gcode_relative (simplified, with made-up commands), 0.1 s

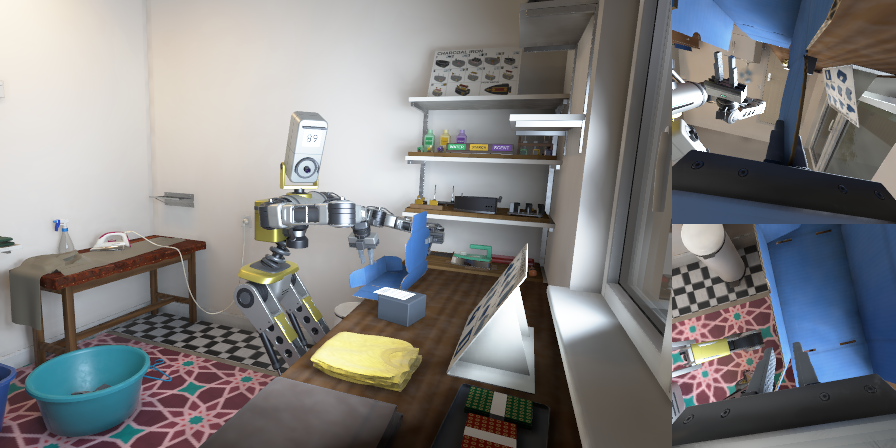R 314 73 96, 8 35 -93, 100 -6 6, 26. L 503 272 163, -6 -100 -3, 100 -6 1, 2. Base. Camera 833 -1524 507, -38 91 -16, 92 39 3

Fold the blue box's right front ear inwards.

T1 G91 G1 X-14.0 Y-12.1 Z-3.4 A-1.6 B-1.7 C-0.1 S25.6
T2 G91 G1 X0.0 Y0.0 Z0.0 A0.0 B0.0 C0.0 S0.0
